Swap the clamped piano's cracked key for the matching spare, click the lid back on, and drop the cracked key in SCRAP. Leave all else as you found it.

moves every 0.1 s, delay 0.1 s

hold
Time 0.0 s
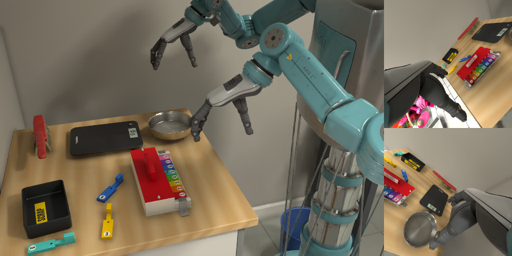C530 R487600523500600500401500487096t515488623i524605624m506606625e547590576 L516605430500600500599500513096t515512623i521394624m504394625e575579373

hold
Ri501500500
Ri502500500m501500500
Rm502500500
Rm502500500
hold
Ri501500500
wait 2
Lm500502500
Li498500500m500519499
Li496500500m500544485
Li495500500m501556462
Lm502543456
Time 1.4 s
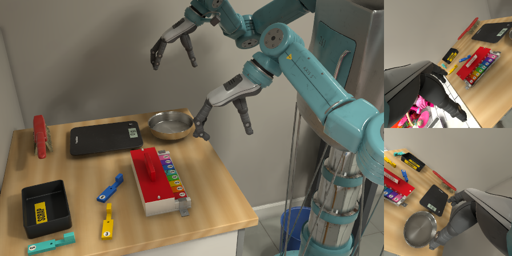C530 R487600523500600500401500487096t515488623i524605624m506606625e547590576 L516605430500600500599500513087t515512623i518395624m504426618e575579373

Li498500500m502519468
hold
Lm500501493
Lm500500495
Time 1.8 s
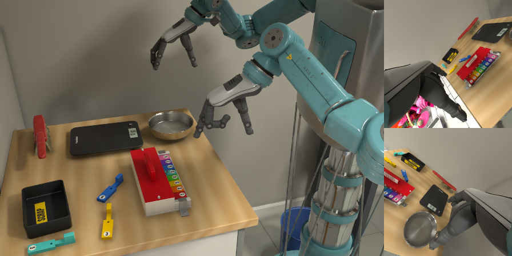C530 R487600523500600500401500487096t515488623i524605624m506606625e547590576 L516605430500600500599500513072t515512623i516395624m506456579e575579373

B505501494
B516502480
B530502463
B541503449
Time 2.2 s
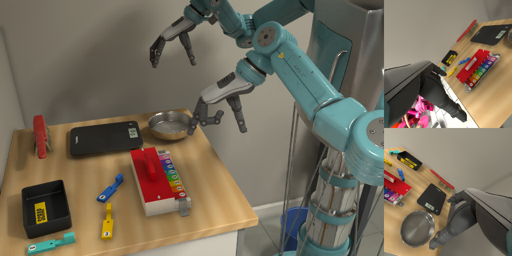C530 R486599526500600500401500490096t515488623i524605624m506606625e546590577 L512604432500600500599500511072t515512623i516395624m506456575e569579373

B547503442
B546503443
B539503451
B527502465
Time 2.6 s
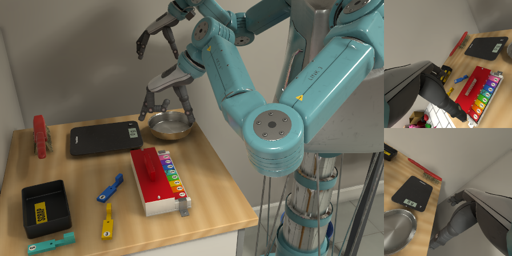C530 R472600546500600500400500509096t515488623i524605624m506606625e543590585 L481605450500600500600500492072t515512623i516395624m506456575e531579380

B512501484
hold
hold
hold
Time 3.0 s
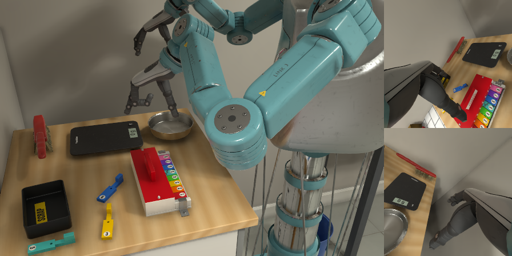C530 R470600552500600500401500513096t515488623i524605624m506606625e542590588 L475605455500600500599500487072t515512623i516394624m506456575e517579384

hold
hold
hold
hold
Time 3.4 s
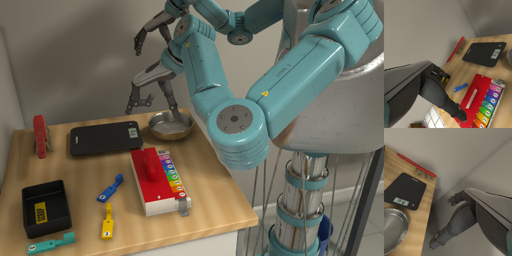C530 R470600551500600500401500513096t515488623i524605624m506606625e542590588 L475605455500600500599500487072t515512623i516394624m506456575e518579384

hold
hold
R500500491500499500500t500504501i500493501m500496500 L503498493499506501500t500496501i500504501
R501499479500497500500t500509501i500487501m500490500 L508496484499512501500t500490501i500509501
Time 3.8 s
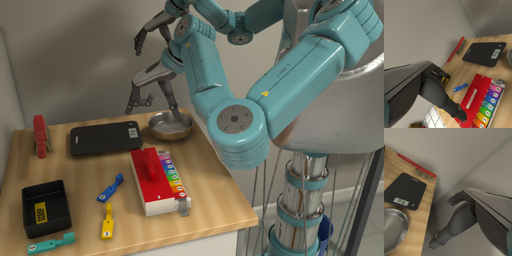C530 R470600551500600500401500513096t515488623i524605624m506606625e542590588 L475605454500600500599500486072t515512623i516395624m506456575e518579384

R501498466500496500500t500511501i500486501m500488500 L512495474498519502500t500489501i500511501
R500497456500495500500t500513500i500488500m500488500 L514494468497524502500t500487500i500513500
R500497450500494500500t500512500i500489500m500488500 L516493465497527503500t499488500i499513500
R501498448500493500500t500512500i500489500m500488500 L517493464497528503500t499487500i499513500
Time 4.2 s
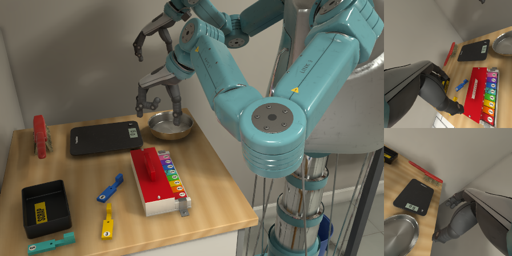C530 R470599536500600500400500506073t515502624i524588626m506593625e537591581 L480602443496600497591502458051t515498624i516409625m506456575e528572370

R501498448500493500500t500513500i500489500m500488500 L517492464497528502500t500486500i500513500
R500497448500493500500t500512500i500488500m500488500e482495469 L516492464496528502500t500488500i500512500
R500497448500493500500t500511500i500488500m500488500e480486476 L516492464497528503500t500490500i500512500
R501498448500493500500t500510500i500494500m500488500e478478483 L516493464497528503500t500491500i500512500
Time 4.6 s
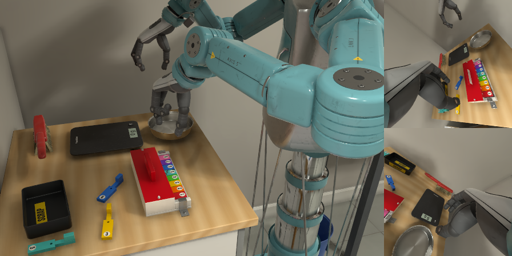C530 R470598513500600501400500496044t515516624i524574626m506578625e529590567 L487599427490599494566502425028t515483624i515425625m506456575e547553354

R501498448499493500500t500509500i500494500m500495500e478473484 L514493466497526502500t500491500i500511500
R501498448499493500500t500503500m500495500e479470481 L513493470497524502500t500491500
R500497448499493500500t500503500m500497500e480469477 L509495478498517502500t500490500i500505500
R500497448499493500500t500504499i500497499m500497499e485478469 L506497487499511501500t501496499i501506499
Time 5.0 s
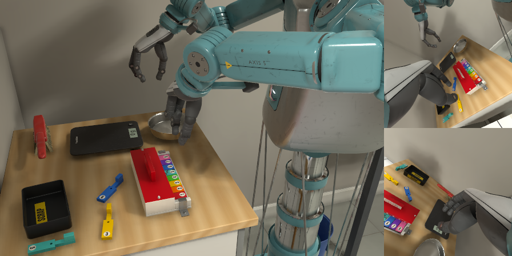C530 R471597491500600501401500486028t515525624i524567626m506569625e520579559 L492596414484599494535500406012t515473625i515437625m506456574e561536351

R500497448499493500500t501516496i499492498m500492497e490485463 L503499495t502480493i504522492m500500497
R501498448499493500500t500503499i500498499m500498499e491479464 L501500498t500498500i500501500m500501500
R501498454500494501500t501510498i499496499m500495499e492474470 Lt501487496i501510496m500500499
R501498461500495501500t499493502i500505501m500504502e494474475 Lt499507503i498490504m500500501
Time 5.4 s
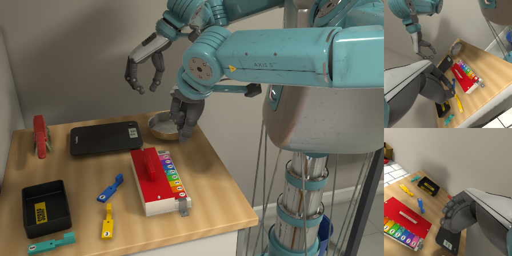C530 R471596469500600500403501476014t516533623i523562624m506563624e514570544 L494596411484599495529500404000t516462622i517447623m506457573e564534352

R500498473499496500500e496481482 Lt500499500i500500501
R500499484e498488490 Lt500506502i499492502m500500501
R500500494 Lt500503501i499496501
R500500498
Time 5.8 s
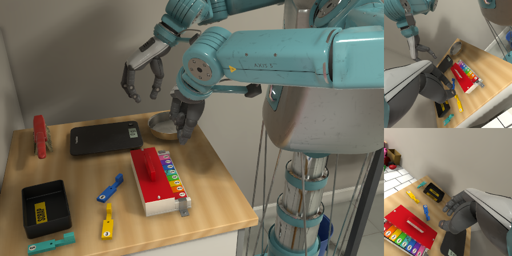C530 R471596459500600500404500472023t515528624i523566625m506566625e512561536 L494596411484599495529500404000t515464623i516443625m506457574e564534351

hold
hold
hold
R500504500e501510499 L500504500e500504500
R500510500e502523496 L500511500e499509500
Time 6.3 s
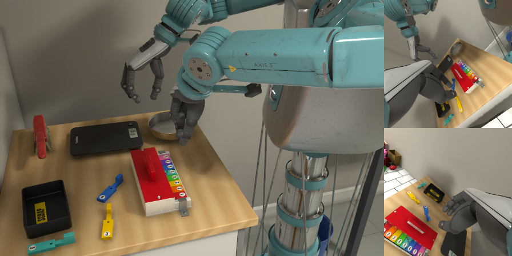C530 R471596458500600500404500472024t515528624i523566625m506567625e512561536 L494596411484599495529500404004t515466624i515440626m506457574e564534352

R500518500e503534495 L500518500e499515501
R499524500e503538495 L499523500e498517501
R499527500e503539496 L499526500e498519501
R500525500e502535496 L500525501e498518501
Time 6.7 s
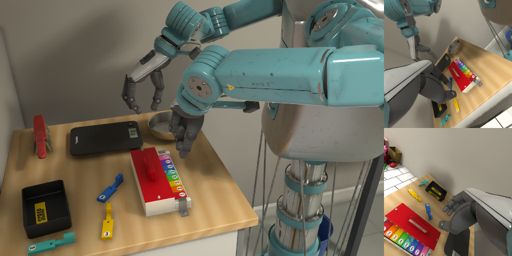C530 R471605458500600500404500472024t515528624i523566625m506567625e513574534 L493604411484599495529500404004t515466624i515440626m506457574e563539352

R500522500e501531496 L500522500e499517501
R500519500e500528497 L500519500e499516501
R500519500e499527497 L500519500e499516501
R500520500e500529496 L500520500e499517501
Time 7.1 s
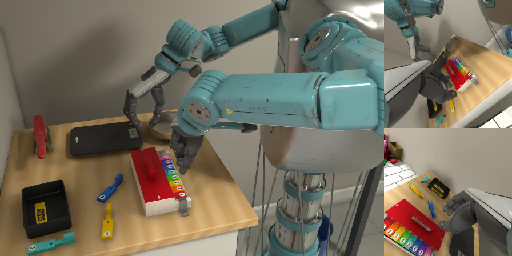C530 R471614458500600500404500472024t515528624i523566625m506567625e514588533 L493614411484599495529500404004t515466624i515440626m506457574e563547352

R500520500e500529496 L500520500e499517501
R500521500e500530496 L500520500e499516501
R500521500e501531495 L501521500e499516501
R500519500e502531494 L501519500e500516501
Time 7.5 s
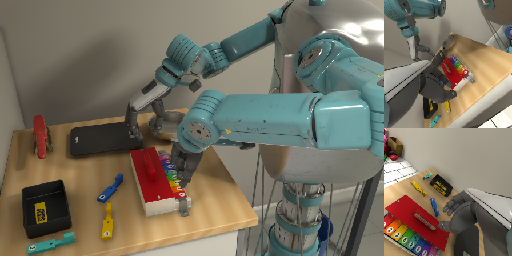C530 R471623458500600500404500472024t515528624i523566625m506567625e514600531 L493623411484599495529500404004t515466624i515440626m506457574e562554353

R500513500e501527492 L500514500e502515502
R501506500e502520492 Le502510501
Re502509495
hold
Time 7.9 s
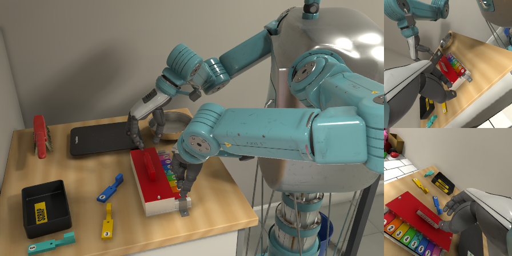C530 R471627458500600500404500472024t515528624i523566625m506567625e515612528 L493627412484599495529500404004t515466624i515440626m506457574e563560353

L501501500
hold
hold
R500506496 L500505500
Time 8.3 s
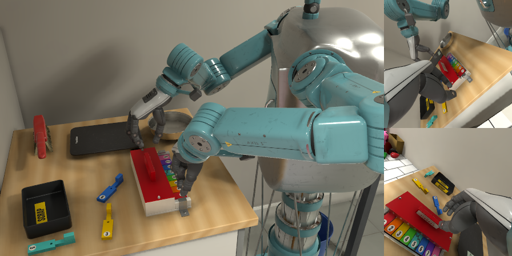C530 R471627458500600500404500472024t515528624i523566625m506567625e515612528 L494627412484599495529500404004t515466624i515440626m506457574e563560353

R501514490e498497500 L501511500500501500500
R501522488500499500500e496495503 L500514499
R500527490e495494505 L500512499
R500527494500500500500e496496506 L500507500
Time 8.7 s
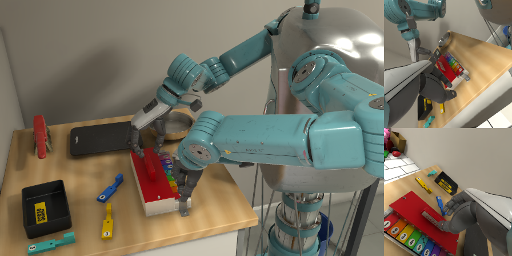C530 R471634455500600500404500471024t515528624i523566625m506567625e514611528 L494631411484599495528500404004t515466624i515440626m506457574e562561353

R500524498e497497506
R500519499e498498506
R500514500e498499504
R500509500e499500503
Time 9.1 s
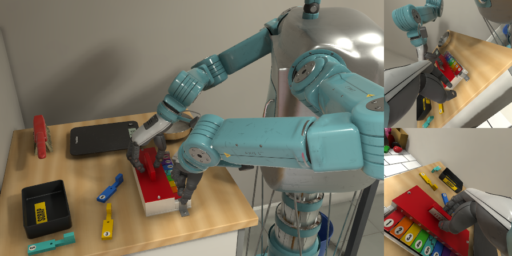C530 R471643453500600500404500471024t515528624i523566625m506567625e513609530 L494633411484599495528500404004t515466624i515440626m506457574e562561353

hold
hold
Rt501500500
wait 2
Rt501504500i500497500m500496500
Rt500505500i500496500m500495500
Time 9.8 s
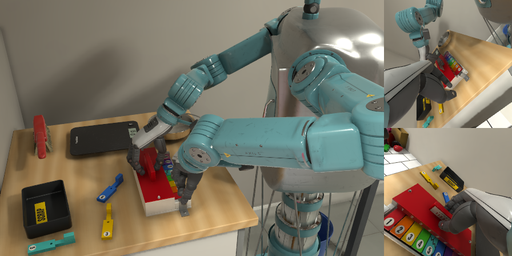C530 R471645453500600500404500471024t515528624i523566625m506567625e513609531 L494633411484599495528500404004t515466624i515440626m506457574e562561353

Ri500496500m500495500
Rt500504500i500495500m500495500
Rt500504500i500495500m500495500 L500500500
Rt500505500i500495500m500495500
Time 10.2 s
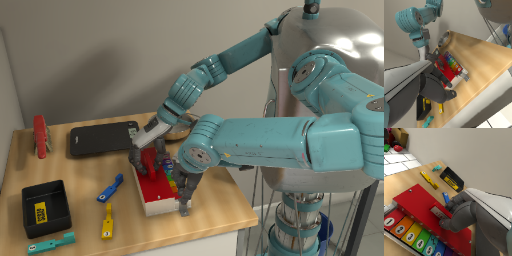C530 R471645453500600500404500471014t515532625i523561625m506560626e513609531 L494633411484599495528500404004t515466624i515440626m506457574e562561353

Rt500505500i500495500m500494500
Rt500501500i500495500m500499500
Rt501514495i499494497m500493496
Rt504534484i497485493m499485491
Rt508549469i495477487m498477485
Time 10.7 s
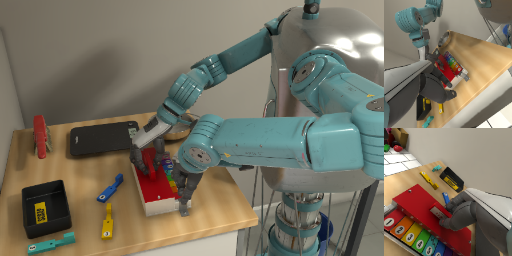C530 R471645453500600500404500471008t515533625i524556626m506557626e513609531 L494633411484599495528500404004t515466624i515440626m506457574e562561353

Rt508549467i495476487m498476484
Rt508549467i495475487m498475484
hold
R499499500
R499496500e497495501
R499492500e495490502
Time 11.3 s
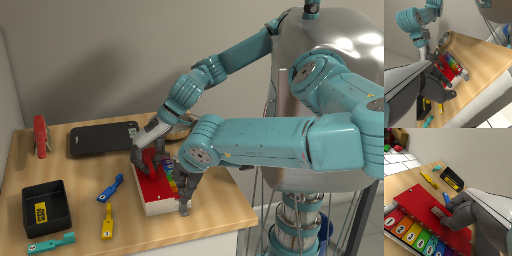C530 R471645453500600500404500471005t515536624i523556625m506556625e513609531 L494633411484599495528500404004t515466624i515440626m506457574e562561353

R499488500e495488501
R499483500e494485501
R500483500e493483502
R500482500e492479502
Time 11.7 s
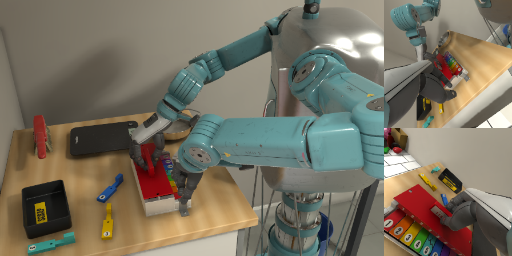C530 R471641454500600500404500471005t515536624i523556625m506556625e511605532 L494632411484599495528500404004t515466624i515440626m506457574e562561353

R500485500e493481502
R500490500e496487501
R500495500
hold
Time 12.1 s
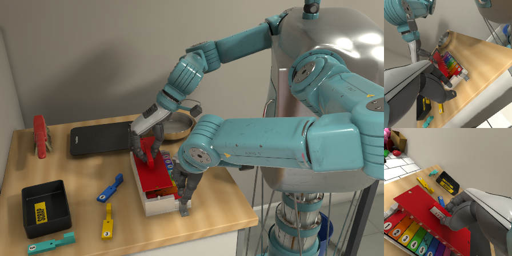C530 R471635454500600500404500471005t515536624i523556625m506556625e508598532 L494633411484599495528500404004t515466624i515440626m506457574e562561353

hold
R500500509e496494510 L496500508
R499500519t507543474i496478489m498478487e493489522 L490501517
R497500532t505538479i497481491m499481489e493489533 L484502527
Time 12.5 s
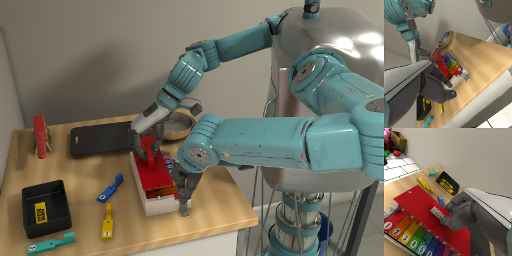C530 R471634455500600500404500471005t515536624i523556625m506556625e507596534 L493633412484599495528500404004t515467624i515440626m506457574e561562353

R496499541t504532485i497484493m499484492e496495541 L479503535
R497499547t502525489i497488495m499488494e500500546 L476503540
R497500549t501518494i498492497m499491496e504502547 L475504543
R496500550t500512496i499495498m497494497e507501547 L474503544
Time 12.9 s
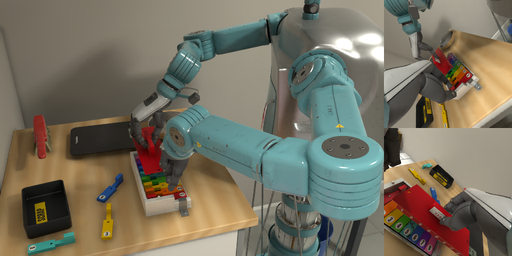C530 R470634468500600500404500471005t516536624i523556625m508556625e506594551 L486634424484599495528500404004t515467624i515440626m506457574e546579353

R496499551t500510497m499495498e510500547 L474503544500500501500
R497499551t501510497i500496499e513500546 L475504544
R497499549t500509498i500496499m500496498e515499543 L476505543
R497500543t500508498i500497499e515498537 L481512534
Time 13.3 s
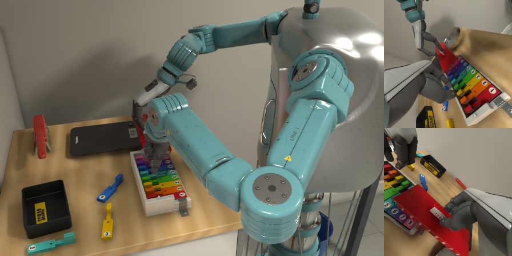C530 R468634492500600500404500471007t515534624i523557625m506557626e510594571 L474636445484599495528500404004t515467624i515440626m506457574e526600366

R497500536 L487519524
R498499525t500508498m500497499 L494519512
R500499515t500507498 L498514504
R500500507 L500508500
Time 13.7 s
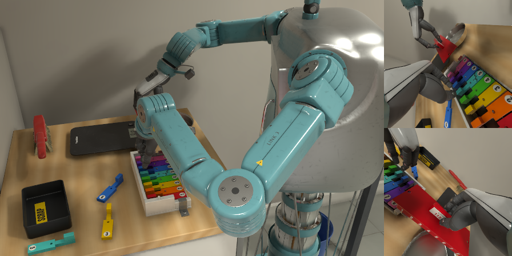C530 R467634508500600500404500471008t515534625i524557625m507557625e516594584 L468642456484599495528500404004t515467624i515440626m506457574e518608376

Ri500498499
hold
hold
hold
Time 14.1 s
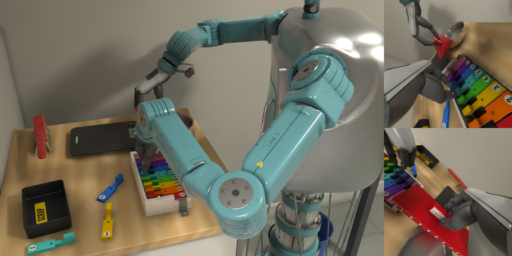C530 R467634510500600500404500471008t515534625i524557625m507557626e517594586 L468644456483598495528500404004t515467624i515440626m506457574e518609376

L500504500
L500509500
L500511500
L500510500
